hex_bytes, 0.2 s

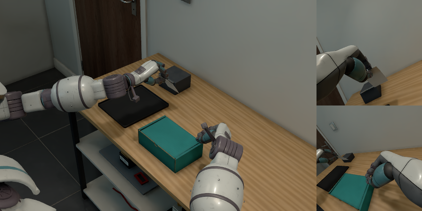R 160 999 1135, -55 64 54, 70 0 71, 0, tips 20 50 152, 30 64 155, 6 63 154. L 21 970 1489, 56 65 51, -49 76 -44, 0, tips 22 -51 152, 29 -67 154, 6 -68 154. Base. Camera 1153, 0 60 80, 100 0 0

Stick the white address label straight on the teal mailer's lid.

800800800800800800FFF8008008008008008008008008009D58F26F684A81380DFF5800800800800800800800800800800800800
